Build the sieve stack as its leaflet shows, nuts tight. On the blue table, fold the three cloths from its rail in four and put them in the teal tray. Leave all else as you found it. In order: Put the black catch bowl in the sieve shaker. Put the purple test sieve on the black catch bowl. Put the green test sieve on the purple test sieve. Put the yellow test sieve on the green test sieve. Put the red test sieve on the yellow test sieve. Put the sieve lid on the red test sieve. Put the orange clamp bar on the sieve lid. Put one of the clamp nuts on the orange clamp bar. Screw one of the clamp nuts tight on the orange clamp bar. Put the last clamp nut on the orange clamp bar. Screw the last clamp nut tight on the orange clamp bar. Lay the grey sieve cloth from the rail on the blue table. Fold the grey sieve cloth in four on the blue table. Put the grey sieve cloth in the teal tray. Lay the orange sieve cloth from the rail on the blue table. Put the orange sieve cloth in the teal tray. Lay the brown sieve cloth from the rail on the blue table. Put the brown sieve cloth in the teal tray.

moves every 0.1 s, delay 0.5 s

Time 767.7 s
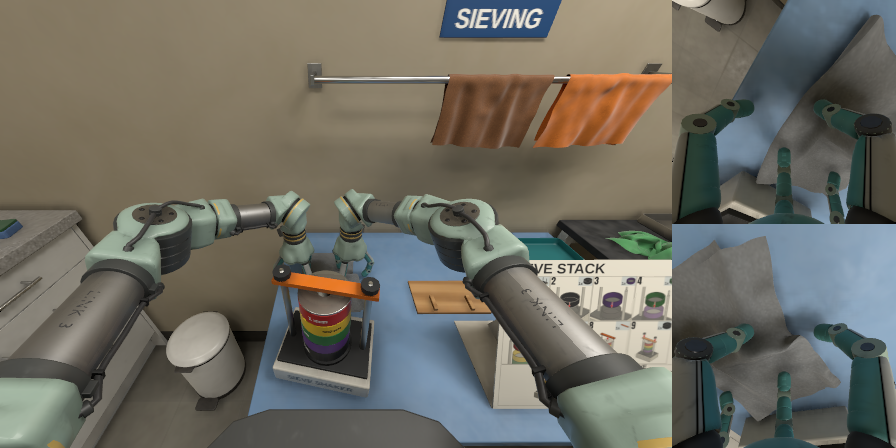C537 R511641376500600500560500420077t500453646i540523647m460523647e551560322 L474641374500600500539500592076t500546647i540477646m460477647e431561321 E500536

hold
R501500498 L500500498
R501502498 L500502498
R501504498 L500504498
R501504498 L500504499
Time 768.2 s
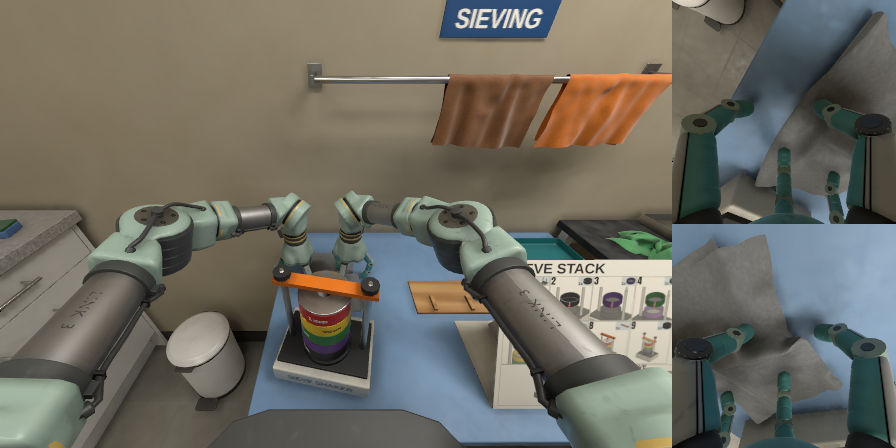C537 R511642376500600500560500420077t500453646i540523647m460523647e551560322 L474642374500600500539500592076t500546647i540477646m460477647e432561321 E500536

R501504498 L500504499
L500504499
L500504499500500500500
R501503498 L500503499
Rt500504500i495497500m504497500 Lt500496500i495503500m504503500
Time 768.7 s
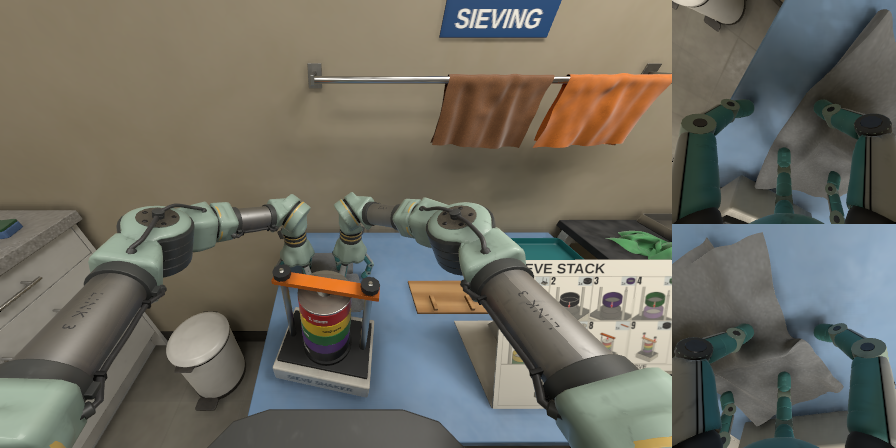C537 R511643377500600500560500420077t500453646i540523647m460523646e551561322 L474643374500600500539500592076t500546647i540477646m460477646e432562321 E500536

R500503498t500511499i486492498m513492498 Lt500489498i486508498m513508498
Rt500518496i478487494m522487494 L501503499t500482497i478513495m522513495
R499503498t500520495i477487492m523487493 L501502499t500481495i477513493m524513493
R500502497t500516496i484491495m517491495 L501501498t500485497i484509495m517509495
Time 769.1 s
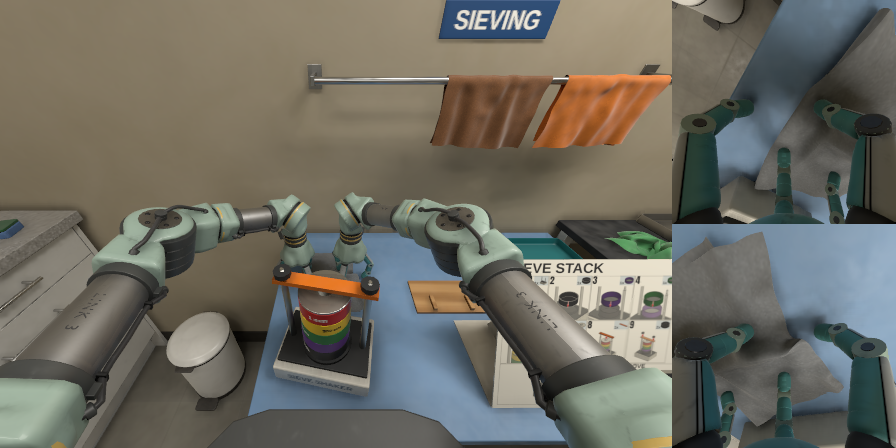C537 R511643377500600500560500420077t500453646i540523646m460523646e550562323 L474643375501600500539500592076t500546647i540477646m460477646e432562322 E500536

Rt500508500i495497500m506497500 Lt500492500i494503500m506503500
R500500496t500501502i501501503m499500503 L501500498t500498501i501500502m499500502
Rt500495503i509505504m492505504 Lt500505502i508495504m492495504
R500501497t500491504i512507505m488507505 L501501499t500509503i512493505m487493505
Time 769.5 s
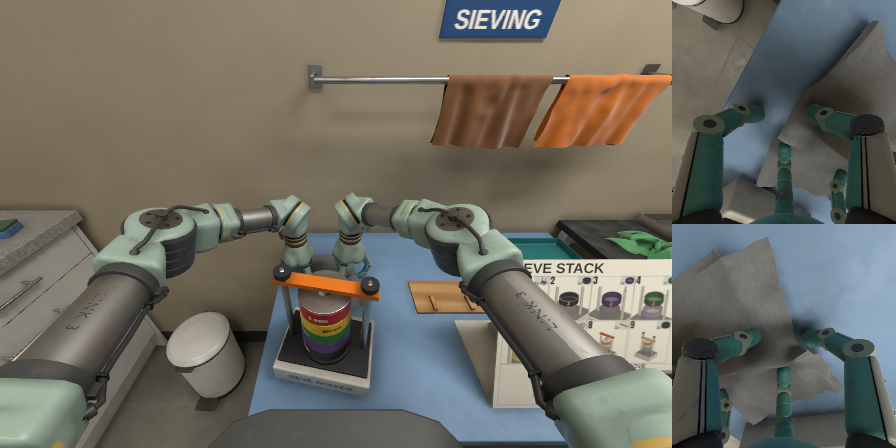C537 R511644377500600500560500420036t500469643i521512642m479512642e550562322 L475644374501600500540500592036t500530644i521488642m479488642e432563321 E500536

Rt500490503i513507504m487507504 Lt500511503i513493504m487492504
R499503498t500492503i506503502m491505503 L502502499t500508503i507496502m491495503
R499504498t500494502i503502501m493504502 Lt500505503i505497502m493496503
R499504497t500501501i497498500m501499501 L502503499t500500501i498501501m501501501
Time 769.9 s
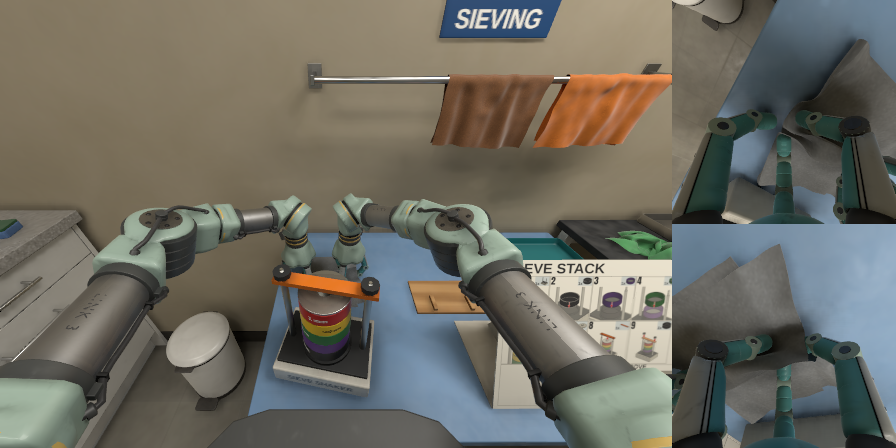C537 R510644377500600500560500420027t500476643i517510643m483510643e550562322 L475644374500600500540500592026t500524643i517490643m483490642e433563321 E500536

R499504497t500508498i488493496m511494497 Lt500492498i489507497m510506497
R498503497t500515495i480488492m519489493 L502504498t500485494i480512491m519512492
Rt500516494i480489491m519489491 L502503498t500483494i479512490m520512491
R499502497500500500500t500512496i486492493m514492493 L502501498t500488496i485508493m514508493
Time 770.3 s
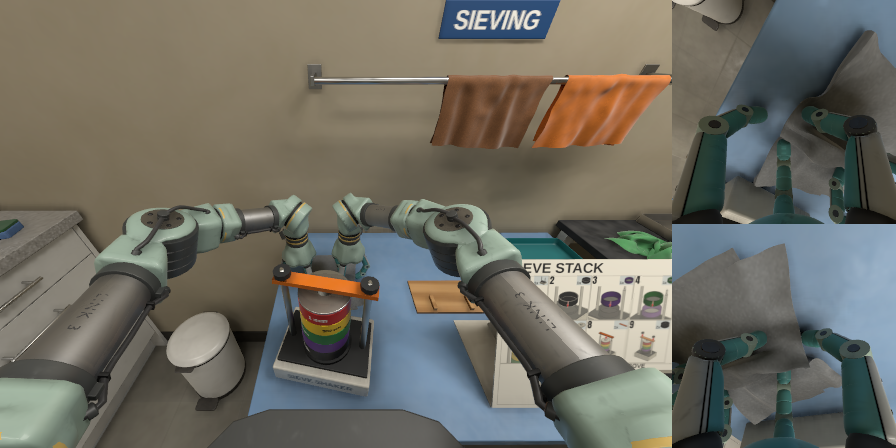C537 R510643377500600500560501420045t500469646i527516646m474515645e550562323 L475643375500600500539499592045t500531646i526485646m474485645e433563322 E500536

R500501496500500501500t500508498i492495497m508495497 L502499498500500499500t500492498m509505496
R500500497i493496498m508496498 L501500498t500493499i492504498m509505497
R500501497t500506499i492496497m509495497 L501501498m510505496
R499502498500500501500t500506499i491495496m510495496 L501502499500500499500t500493498i491504496m511506495
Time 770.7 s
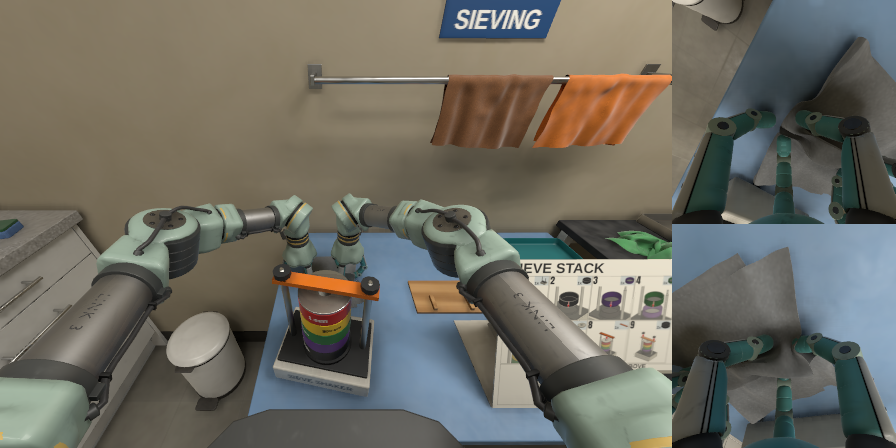C537 R509644377500600500560500420011t500483641i510506640m490506640e549562322 L476644374500600500539500592012t500518641i510495639m489494640e434563321 E500536

R499503498500500502500t500507498i490495495m511495495 L502503499t500491497i490505495m512507494
R499503498t500508498i489495495m512494494 L502503499500500498500i489505495
Ri488494494 L502502498i489505494m513507493
R499503497499500501500t500508497m513493493 Lt500491496i488505494
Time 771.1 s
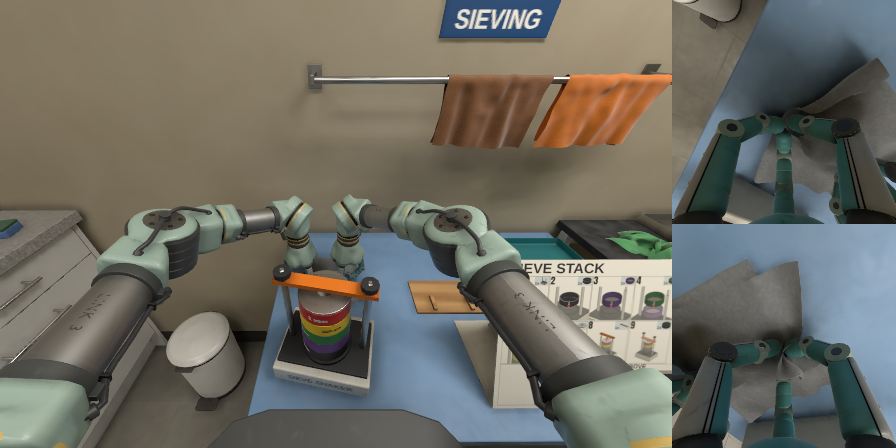C537 R509644377499600500560501420005t500487641i509504641m492504641e550562322 L476644375501600500539499592006t500514642i508497640m491495641e433563322 E500536

R498503497i487493493 L502503498
R498504497499500501500t500508496m514492492 L502503499500500499500t500491496m514507492
R498503497 Li488506493
R499503497499500502500t500509496 L502502498
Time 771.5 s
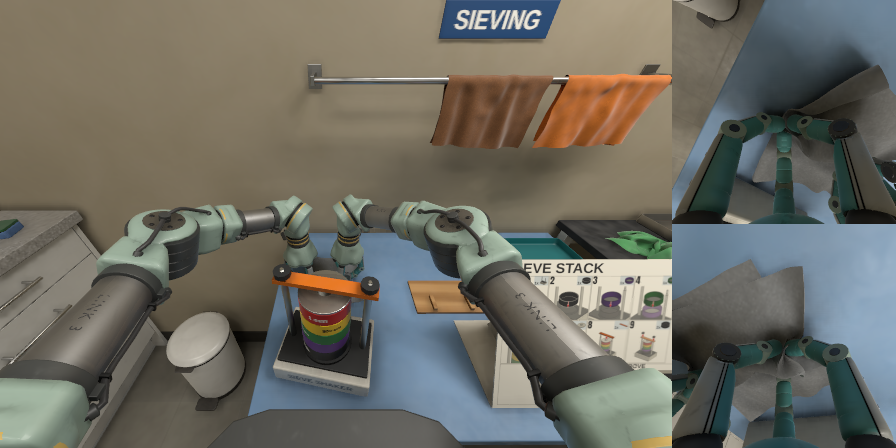C537 R508644377497600501560502420004t500489642i508504642m491505642e550563323 L477644375503600501539498592005t500513643i507497641m491495642e433564322 E500536

R499503497 L502502498500500499500t500491496m514508492
R499504497
R499503497500499501500i486493492 L502503498500500498500
R498503497 Lt500490495i487506492
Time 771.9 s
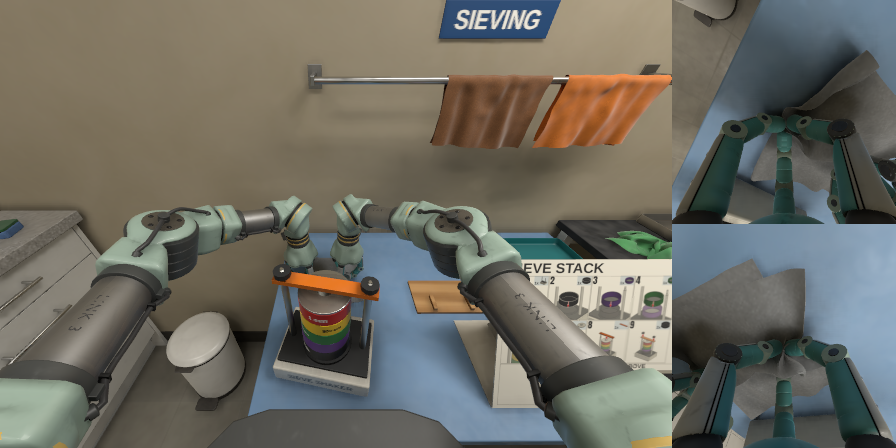C537 R508644377496600500560502420004t500489642i508504642m491505643e550563323 L477644375504600501539497592004t500512643i507497642m491495642e433564322 E500536

Lm515508491
hold
L501502499
hold
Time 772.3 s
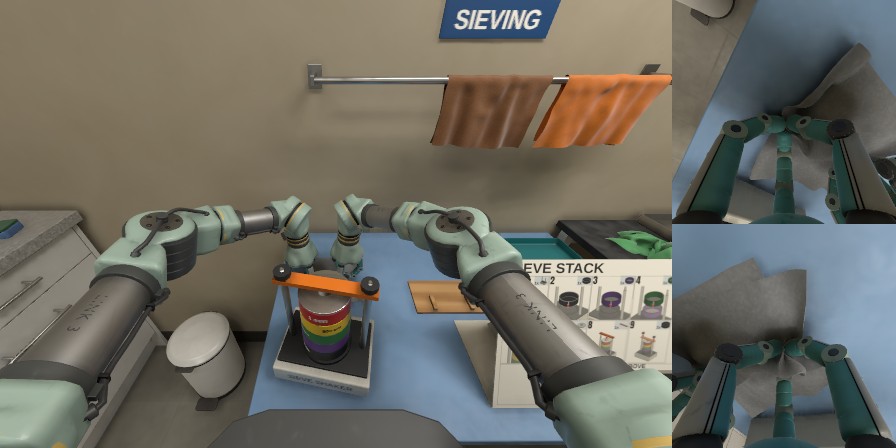C537 R507644377495600500560503420004t500490643i508504642m491505643e550563322 L478644375505600501539497592004t500512643i507497642m491495642e432564322 E500536

hold
hold
hold
R500501497 L500501498
R500499497 L500499498
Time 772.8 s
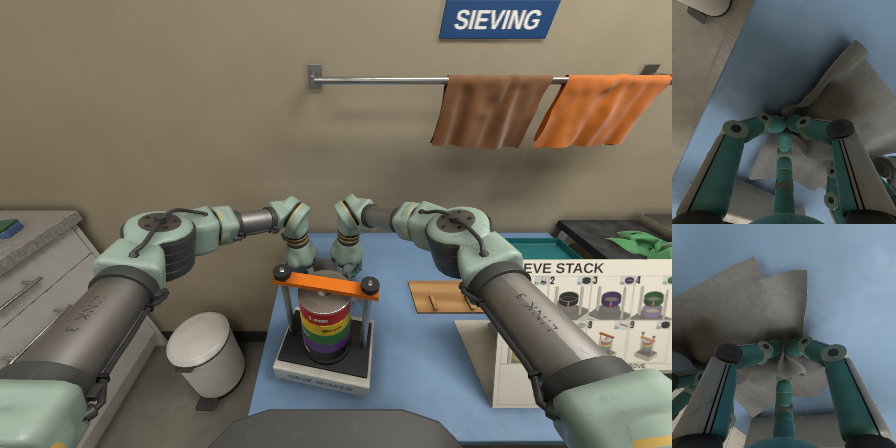C537 R507644377494600500560503420003t500490643i508504642m491505643e551563323 L478644375506600501539496592004t500512643i507497642m491495642e432564322 E500536

R500496498m515492491 L500496498
R500493498 L501492498
R500489498t500510495 L501488498m515508491
R501485497m515491490 L500485498
R501483498 L500483498t500489495
R501482498 L500483498
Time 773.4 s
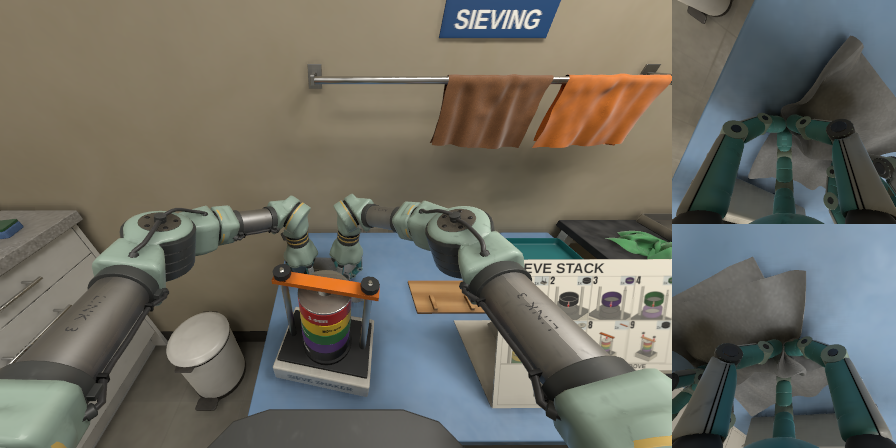C537 R507643376494600500560503420003t500490643i508504643m491505643e551563322 L478643375506600501539497592004t500512643i507497642m491496643e432564321 E500536

R501483498 L501483499
R501484498 L501484499i487507492m516509490
R501486498 L501485499t500489494
R501488498 L500488498
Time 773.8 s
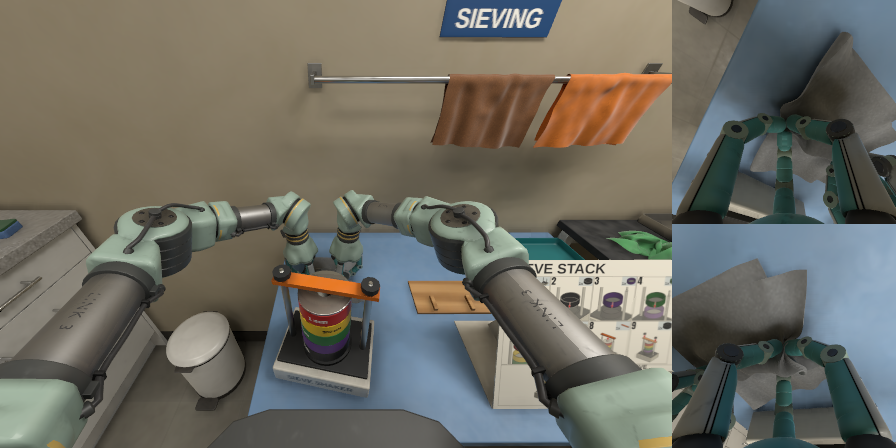C537 R507640376494600500560503420003t500490643i508504643m491505643e552560322 L478640374506600501539497592003t500512644i507497642m491496643e431561321 E500536

R501490498 L500490499i486507491
R500491498 L500492499t500488494
Lm517509490
hold
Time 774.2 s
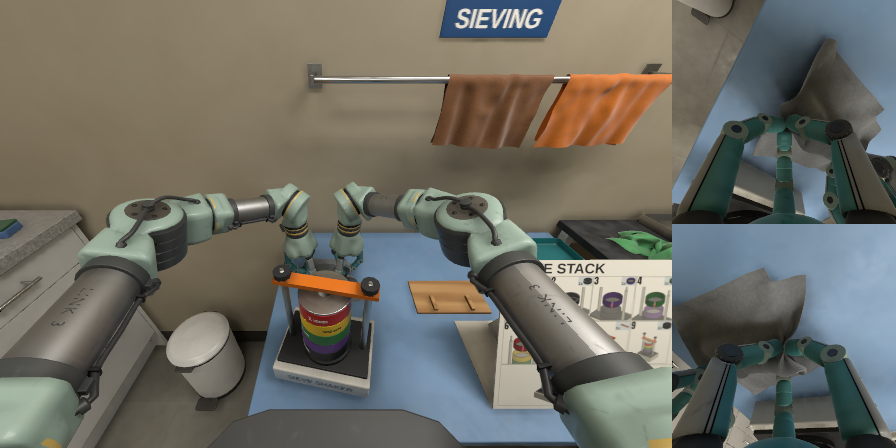C537 R507634376494600500560503420003t500490643i508504643m491505643e553556322 L478634374506600501539497592003t500512644i507497642m491496643e430558321 E500536

hold
R501499498 Lm517509489
Li485507491
hold
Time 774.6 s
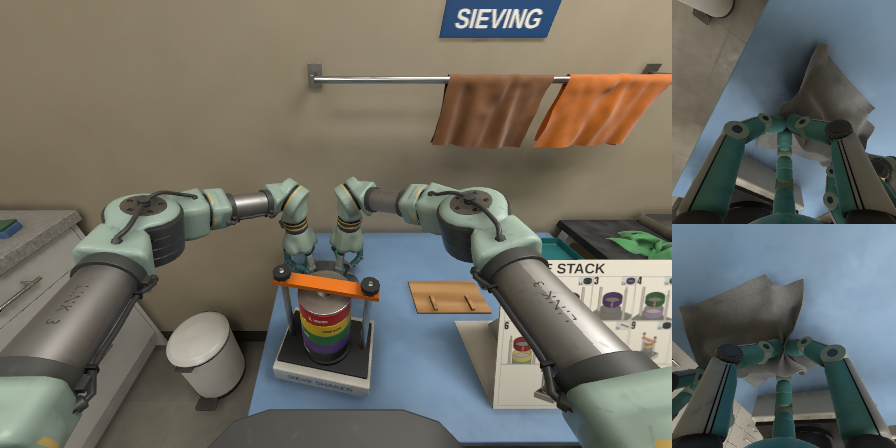C537 R507632376494600500560503420003t500490643i508504643m491505643e553554322 L478632374506600501539497592003t500512644i506497642m491496644e430556321 E500536

Lt500487493
hold
Li485508490m518509488
hold
R500499499 L500498498
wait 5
R501498498
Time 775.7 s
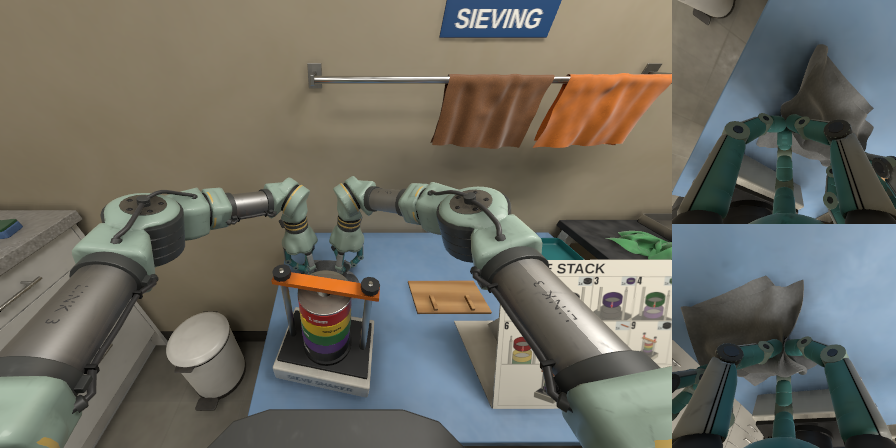C537 R507632376494600499560503420003t500490643i508504643m491505643e553555322 L478632374506600501539497592003t500511645i506497643m491496644e430556321 E500536

R501495498e496500500 L500496498e505499501
R501490498e496495500 L500490498e505493500
R501482498e496488500 L500482499e505486501
R501476498e496482500 L500475499e505482501
R501469498e497476500 L500469498e505477501
R501466498e496473500 L501466498e505473501
R500470498e496477500 L501471498e505476501
R501472498e495478500 L500472498e505476502
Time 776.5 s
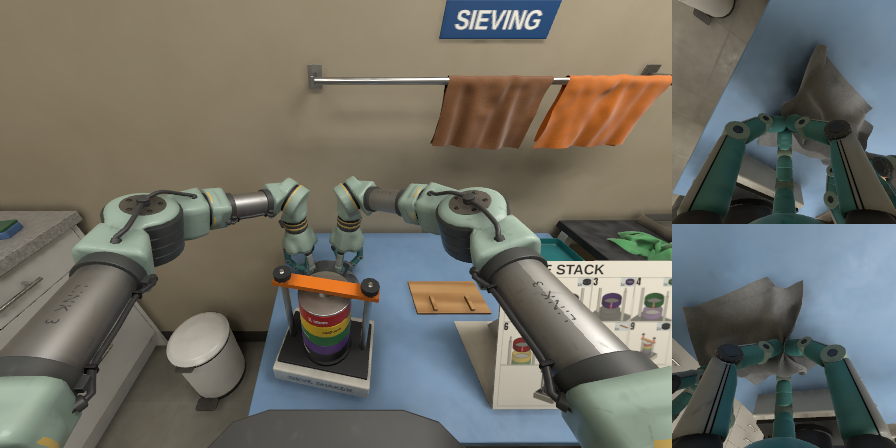C537 R507632376494600499560503420003t500490643i508504643m491505643e553554322 L478632374506600501539497592003t500511645i506497643m491496644e430555321 E500536

R500473498e495478500 L500473499e505477501
R501472498e495476500 L500471499e505475502
R500471498e495475500 L500470498e505475501
R501471498e495476500 L500470498e505474501
